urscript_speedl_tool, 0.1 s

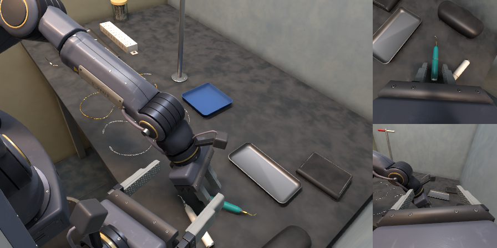R 13 345 215, 63 9 77, 77 -21 -60, 110. L 85 523 308, 51 84 -20, -37 0 -93, 38. Camera 561, 4 71 71, 100 -5 0

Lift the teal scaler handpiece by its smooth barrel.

speedl(in_tool([0.000, 0.000, 0.000, 0.00, 0.00, 0.00]), a=5) # right
rq_move(0) # right
speedl(in_tool([-0.033, 0.002, 0.049, 0.00, 0.00, 0.00]), a=5) # left
rq_move(167) # left
